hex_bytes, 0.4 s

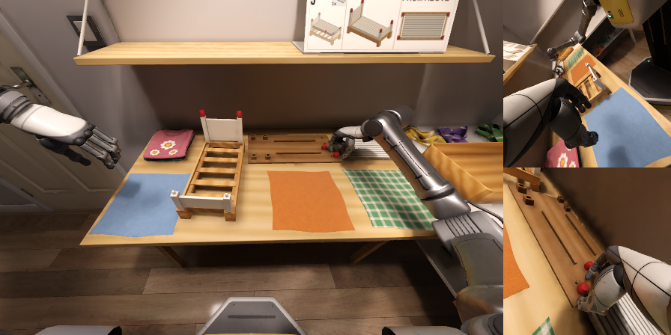R 367 467 553, 0 100 0, -51 0 86, 24, tips 14 23 134, 17 79 135, 7 47 80, -11 44 71. L -393 293 311, 0 99 14, -100 0 -1, 49, tips 13 -18 134, 25 -84 135, 6 -83 135, -11 -84 131. Base. Head 0 45. Camera 1276, 0 71 70, 100 0 0

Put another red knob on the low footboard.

8067FD81E800800800CF280A82E7FE8017D7800800800800800800800800800800800800800877800800800800800800800800800800800800800800800800800
